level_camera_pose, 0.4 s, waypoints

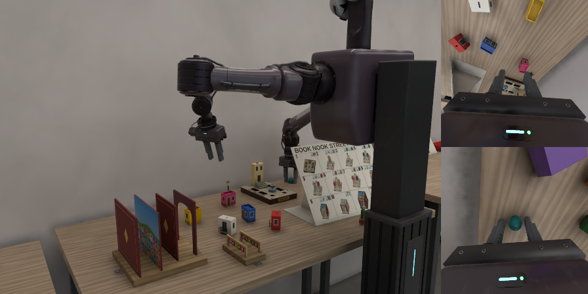R 343 518 1763, 0 100 0, 77 0 -63, 40. L -23 288 1305, 19 95 24, -79 0 62, 38. Base. Camera 532, 0 19 98, 100 2 0
R586630691500600500577500437040 L494572576519595524421500562038 B500500500

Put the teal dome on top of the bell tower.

R586630691500600500577500436000
